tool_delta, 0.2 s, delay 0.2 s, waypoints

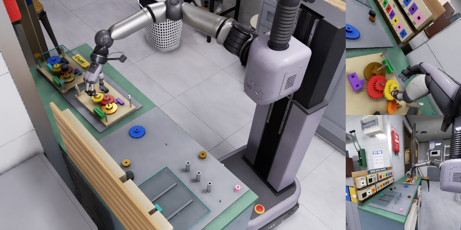R -299 969 1021, 0 100 -1, -53 -1 -85, 32, tips 12 16 104, 20 60 105, 5 62 106, -9 34 51. Base. Camera 1054, 0 74 68, 100 0 0

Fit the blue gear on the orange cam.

R603519475500500500497t500502500i500500500m500500500r500500504 B500500500
